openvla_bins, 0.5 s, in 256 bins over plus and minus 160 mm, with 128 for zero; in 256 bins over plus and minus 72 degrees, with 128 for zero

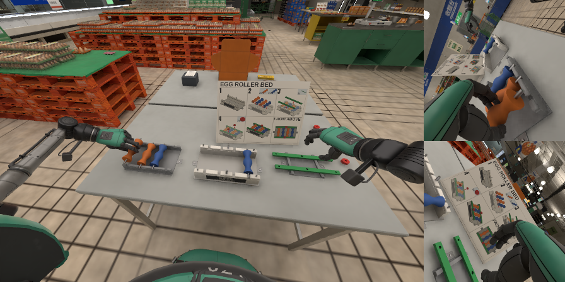R 357 27 485, 14 35 93, -41 -83 38, 46, tips 15 16 125, 23 77 125, 6 77 125, -10 40 66, -21 39 60. L -358 39 637, 28 41 86, -96 9 27, 31, tips 15 -23 124, 24 -69 125, 6 -69 125, -9 -40 59, -21 -40 53. Base. Camera 540, -1 -69 -72

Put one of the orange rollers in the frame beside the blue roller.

128 128 128 128 128 128 123 128 128 128 128 128 128 128 128 128 128 128 128 128 128 128 192 106 92 128 128 128 43 128 128 128 128 128 128 128 128 128 127 127 127 128 128 128 128 128 128
